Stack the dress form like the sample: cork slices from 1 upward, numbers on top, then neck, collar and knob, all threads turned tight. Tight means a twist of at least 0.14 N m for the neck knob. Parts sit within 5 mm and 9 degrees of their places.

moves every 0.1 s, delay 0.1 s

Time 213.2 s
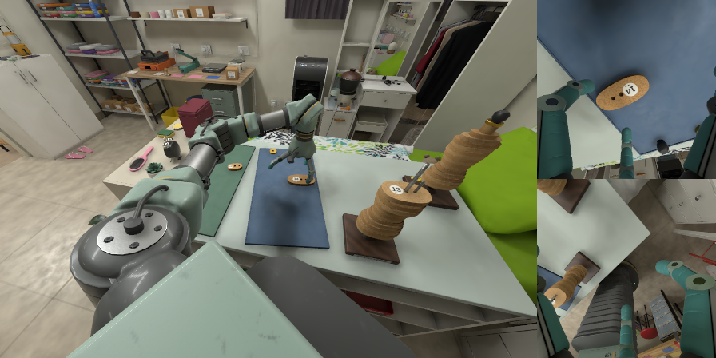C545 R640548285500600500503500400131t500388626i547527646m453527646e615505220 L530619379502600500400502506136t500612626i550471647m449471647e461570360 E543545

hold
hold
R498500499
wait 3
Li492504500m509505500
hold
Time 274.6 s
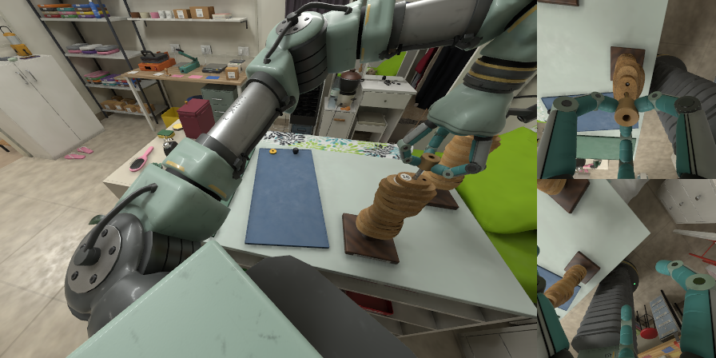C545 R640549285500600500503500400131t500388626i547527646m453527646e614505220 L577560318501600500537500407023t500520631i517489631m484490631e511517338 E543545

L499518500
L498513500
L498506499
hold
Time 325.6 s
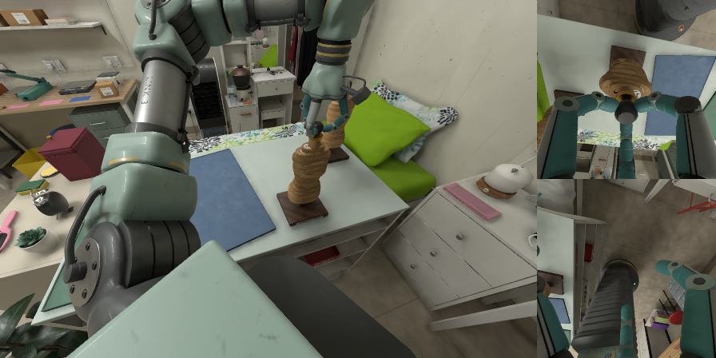C545 R640549285500600500503500400131t500388626i547527646m453527646e615505220 L529559350500600500444500417023t500519630i517490631m484490631e459509349 E543545

hold
Lt500492495i487508492m513507492
Lt500501500i499500500m501500500
Lt500502500i501500500m499500500
Lt500503500i501499500m498499500
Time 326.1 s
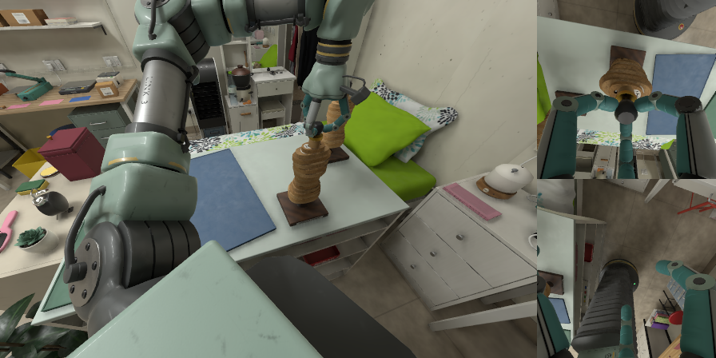C545 R640549285500600500503500400131t500388626i547527646m453527646e615505220 L529559350500600500444500417025t500521631i518489632m483489632e459509349 E543545

Lt500503499i502499499m498499499
Lt500503499i502499499m498499499
Lt500502500i502499499m498499499
hold
Lt500501501i502499500m498499500
Lt500501501i502500501m498499501
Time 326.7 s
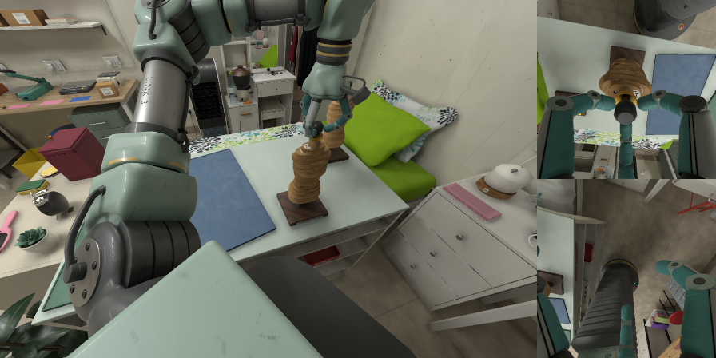C545 R640549285500600500503500400131t500388626i547527646m453527646e615505220 L529559350500600500444500417033t500525631i521487631m479487631e459509350 E543545

L500499500500489500500t500501501
L500499499500468500500t500501501i501500501m499500501
L500498499500449500500t500501501m499500501
L499498499500439500500
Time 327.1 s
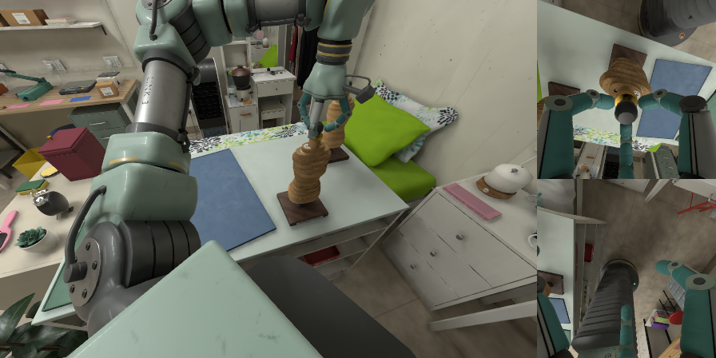C545 R640549285500600500503500400131t500388626i547527646m453527646e615505220 L530559350500600500464500407036t500526632i523487632m478487632e460509350 E543545

L499499499500436499500
L499499499500436499500
L499499498500436500500
L499499499500436500500
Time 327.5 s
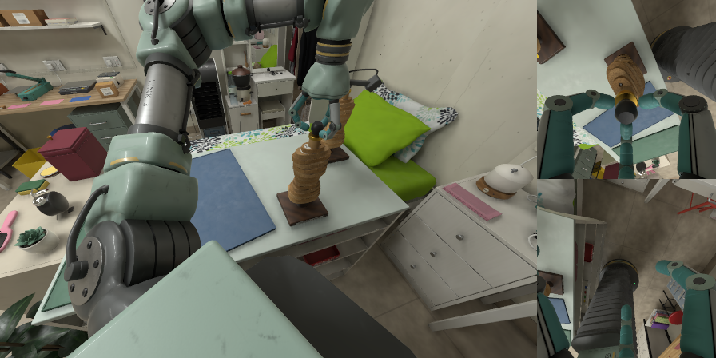C545 R640549285500600500503500400131t500388626i547527646m453527646e615505220 L530558350501600500539499408037t500527632i523487632m477487632e459511351 E543545

L500499499500436500500
L500499499500436500500
L500499498500436500500
L499498498500436500500
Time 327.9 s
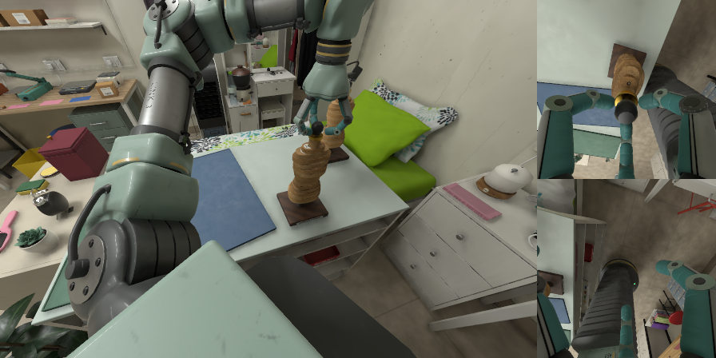C545 R640549285500600500503500400131t500388626i547527646m453527646e615505220 L530559350500600500593500463037t500527632i523487632m477487632e460512352 E543545

L499499499500436500500
L499498499500436500500
L500499499500436500500
L500499499500436500500
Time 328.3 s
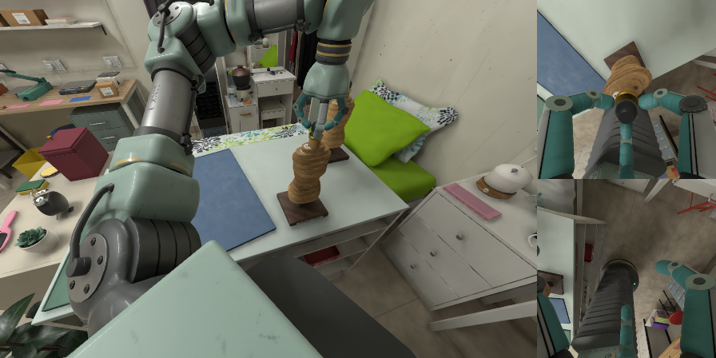C545 R640549285500600500503500400131t500388626i547527646m453527646e615505220 L530558350500600500592500540037t500527632i523487632m477487632e460514353 E543545

L499499499500436500500
L499499499500436500500
L499499499500436500500
L500499499500436500500
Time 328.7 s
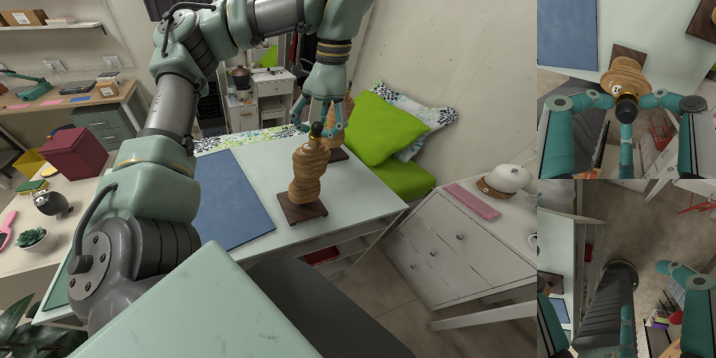C545 R640549285500600500503500400131t500388626i547527646m453527646e615505220 L530559350500600500536500593037t500527632i523487632m477487632e461516354 E543545

L500498499500436500500
L499499499500436500500
L499499499500436500500e508512505
L499499499500436500500
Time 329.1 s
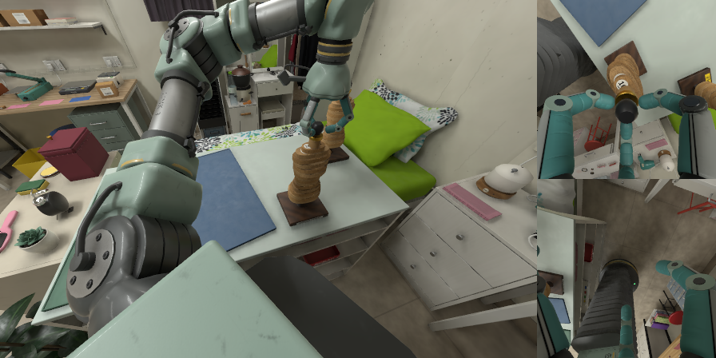C545 R640549285500600500503500400131t500388626i547527646m453527646e615505220 L530558350500600500460500591037t500527632i523487632m477487632e462519355 E543545

L499499499500436500500
L499499499500436500500
L499499499500436500500
L500498498500436500500
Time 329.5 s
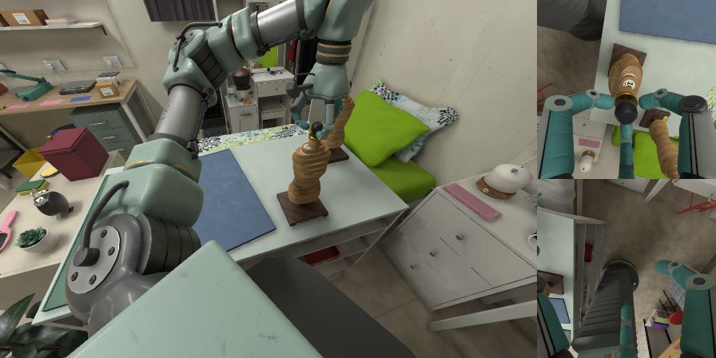C545 R640549285500600500503500400131t500388626i547527646m453527646e615505220 L529559350500600500407500536037t500527632i523487632m477487632e464523356 E543545

L500499498500448500500
L499499499500469500500
L499499499
hold
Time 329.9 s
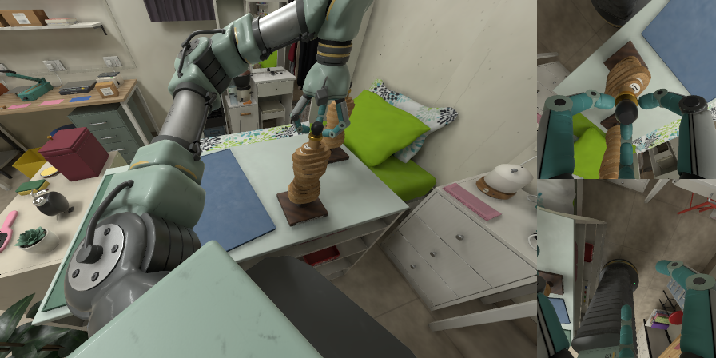C545 R640549285500600500503500400131t500388626i547527646m453527646e615505220 L529559350499600500402499480037t500527632i523487632m477487632e465526357 E543545

hold
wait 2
Lt500495500i496502500m504503500
hold
Lt500495500i496502500m504502500
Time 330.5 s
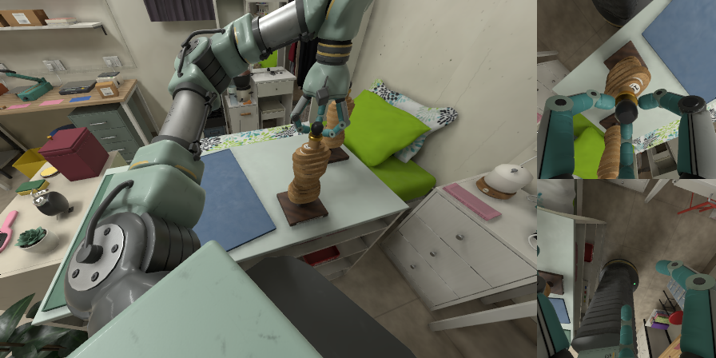C545 R640549285500600500503500400131t500388626i547527646m453527646e615505220 L529559350500600500402500480033t500524632i521488632m479488633e465526357 E543545

Lt500497500i496502500m504502500
Lt500500501i496502500m504502500
Lt500499498i495503497m505503497
Lt500490493i485509489m515509489
Lt500483488i477513480m523513480
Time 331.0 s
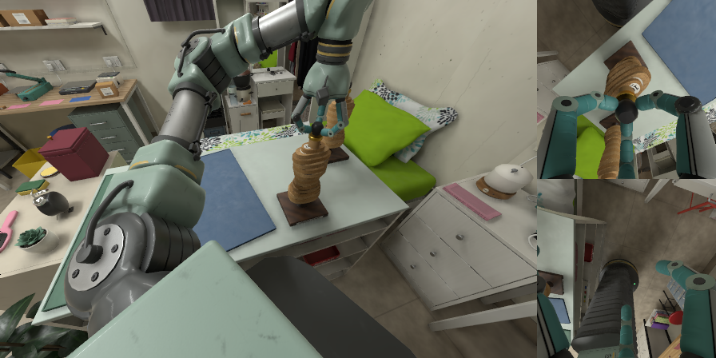C545 R640549285500600500503500400131t500388626i547527646m453527646e615505220 L530559350500600500402500480026t500522632i518490633m482490633e465526357 E543545

L499499499500512500500t500482488i476514478m524514478
L499498498500532500500i477514479
L499497498500551500500i477514480m523513480
L499497499500561500500
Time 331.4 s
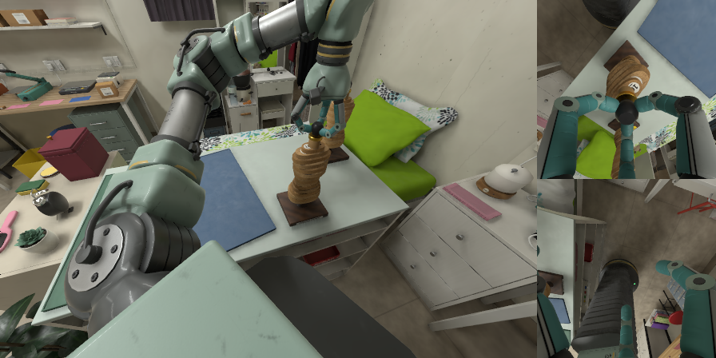C545 R640549285500600500503500400131t500388626i547527646m453527646e615505220 L530559350499600500400499502023t500520631i516490631m483491631e465526357 E543545

L499497499500564500500
L499498499500564500500
L499498499500564500500
L499498499500564500500
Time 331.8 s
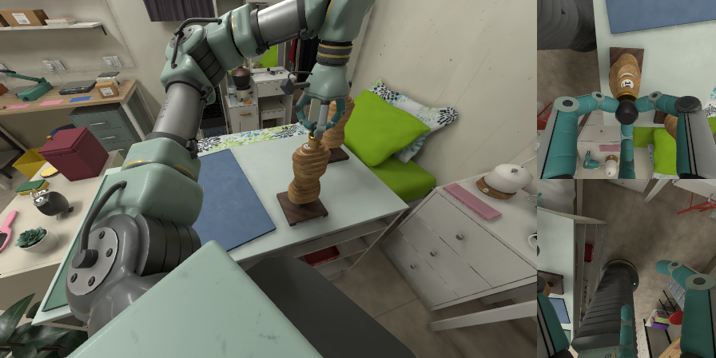C545 R640549285500600500503500400131t500388626i547527646m453527646e615505220 L529559350499600500430499572022t500520631i516490631m483491631e463522356 E543545

L499498499500564500500i478514481m523512481
L499497499500564500500
L499498499500564500500
L500498499500564500500
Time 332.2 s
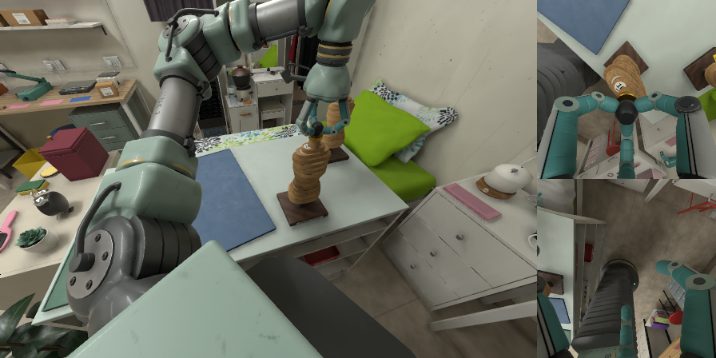C545 R640549285500600500503500400131t500388626i547527646m453527646e615505220 L529559350499600501502499600023t500520631i516490631m483491631e462518354 E543545

L499498499500564500500t500484490
L499498498499564500500
L500498498500564500500
L499498498500563500500
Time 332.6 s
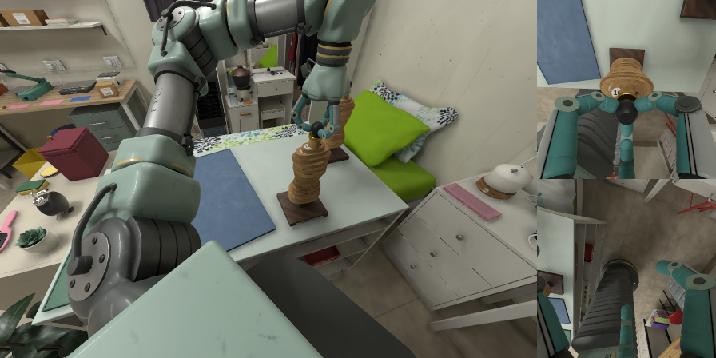C545 R640549285500600500503500400131t500388626i547527646m453527646e615505220 L530559350500600500572500569022t500520631i517490631m483491631e461516353 E543545

L499498498500564500500
L499498498500564500500
L500498498500564500500
L499498498500564500500
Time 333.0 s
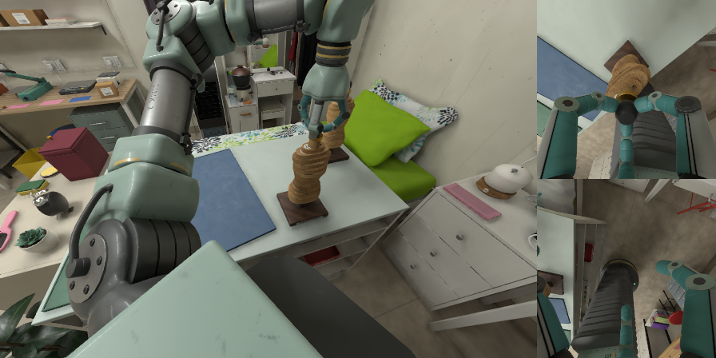C545 R640549285500600500503500400131t500388626i547527646m453527646e615505220 L529559350500600500600500498022t500520631i517490631m483491631e460513352 E543545

L500498498500564500500
L499498498500564500500
L499498498500564500500
L499498498500564500500
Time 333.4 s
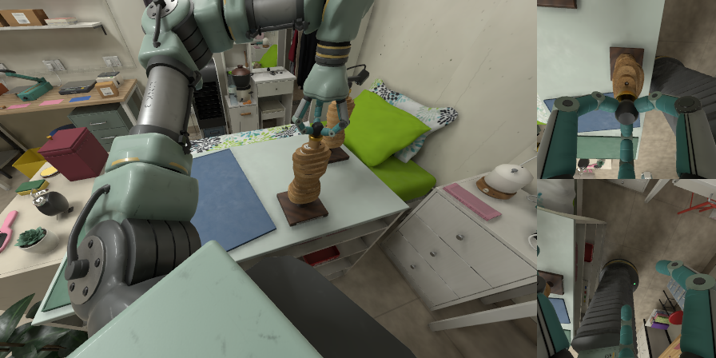C545 R640549285500600500503500400131t500388626i547527646m453527646e615505220 L529559350501600500569499428022t500520631i517490631m483491631e459512351 E543545

L499498498500564500500
L499498498500564500500
L499498498501564500500
L499498498501564500500i479515481
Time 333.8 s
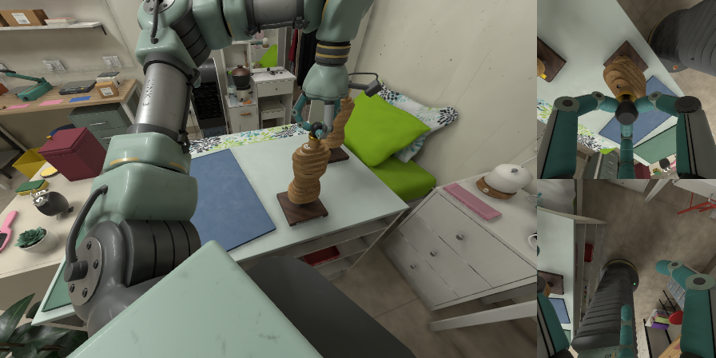C545 R640549285500600500503500400131t500388626i547527646m453527646e615505220 L529559350500600499498499400023t500520631i517490631m483491631e459510350 E543545

L499498498500552500500
L499498498500532500500
hold
hold
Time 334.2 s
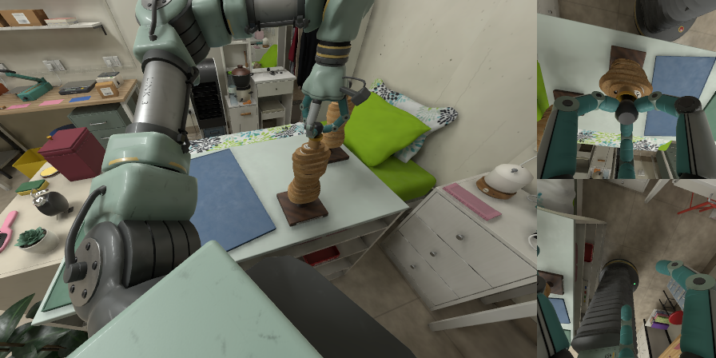C545 R640549285500600500503500400131t500388626i547527646m453527646e615505220 L529559350500600499445499417023t500520631i517490631m483491631e459509350 E543545

hold
Lt500488493i483512487m518510487
Lt500496498i493505497m507504497
Lt500501500i500500501m500500501
L499498498t500502500i501499500m499499500
Lt500503499i502499499m498499499
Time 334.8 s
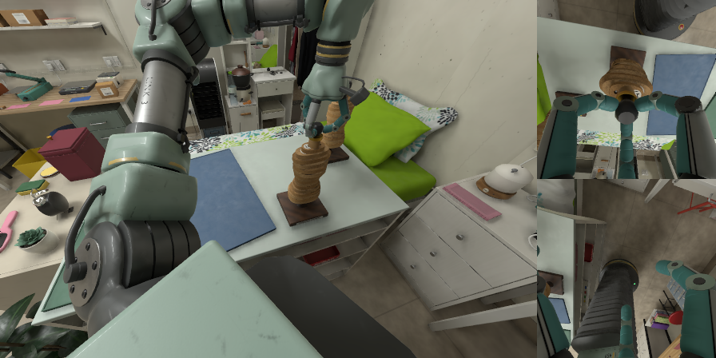C545 R640549285500600500503500400131t500388626i547527646m453527646e615505220 L529559350500600500444500417025t500521631i518490632m483490632e459509350 E543545

Lt500504500i503499499m497499499
Lt500503500
hold
Li501499500m498499500
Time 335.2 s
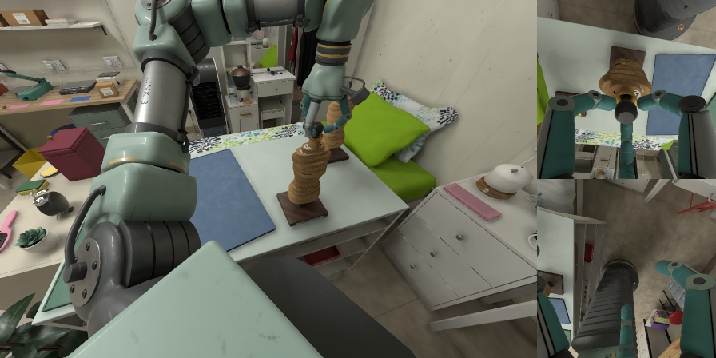C545 R640549285500600500503500400131t500388626i547527646m453527646e615505220 L529559350500600499444500417032t500525631i521488632m479489632e459509350 E543545

Lt500501501i501499501
L500499499500496500500i501499501m498498501
L500499499500478500500i501499501m499499501
L499499499500457500500
L499499499500442500500
